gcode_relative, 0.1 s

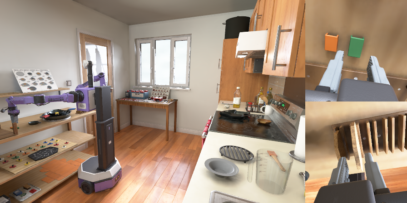R 390 -175 133, 0 2 -100, -8 -100 -2, 30. L 526 549 74, 0 0 -100, -100 9 0, 42. Base. Camera -1265 1535 574, 34 -92 -19, -94 -34 0

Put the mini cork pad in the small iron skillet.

T1 G91 G1 X-0.1 Y-0.2 Z-5.8
